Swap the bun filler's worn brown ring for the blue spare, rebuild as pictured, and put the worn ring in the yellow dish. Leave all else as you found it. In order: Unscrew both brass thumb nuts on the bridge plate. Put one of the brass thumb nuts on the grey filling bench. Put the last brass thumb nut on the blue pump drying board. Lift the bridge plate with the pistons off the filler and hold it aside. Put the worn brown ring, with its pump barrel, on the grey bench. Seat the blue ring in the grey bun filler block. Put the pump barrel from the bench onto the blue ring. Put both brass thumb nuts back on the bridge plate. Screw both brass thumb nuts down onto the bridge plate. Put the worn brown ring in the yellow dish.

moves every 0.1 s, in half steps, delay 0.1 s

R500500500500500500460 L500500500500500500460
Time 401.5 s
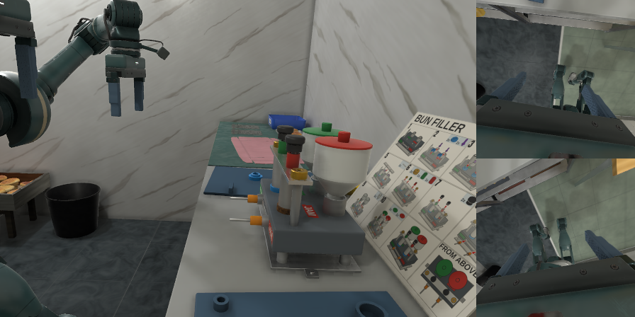C515 R423510354500600501489501401110e383470291 L436524439501600499489499401110e391477500

R501500499500516500460 L500500500500500500460
R504500499500542500460 L500498500500502500460
R509500498500570500460e484482512 L500498500500504500460
R513502496500592500460e478476517 L500498500500504500460
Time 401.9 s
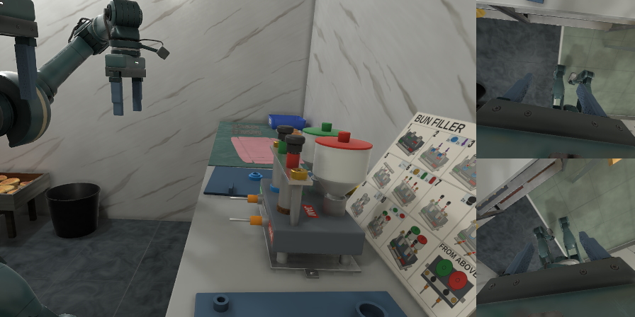C515 R424510353500600501460501408080e381468293 L436524439501600499487499401078e391477500

R517502495500602500464 L500498500500504500466
R523502493500604500500e495490512 L500496500500504500500
R532502490500604500500e508498509 L500496500500504500500
R537504488500604500500e512500511 L500494500500506500500
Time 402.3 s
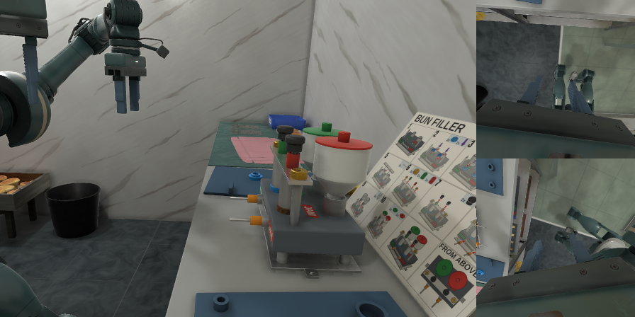C515 R429511352500600501407500463044e379465296 L436523439501600499484499401044e391477500

R539504487500604500500e518504508 L500494500
R542504487499604499500e518504511 L500492500500504500500
R545504484497606500500e521504511 L500490500500506500500
R546504486500606500500e519502515 L500490500
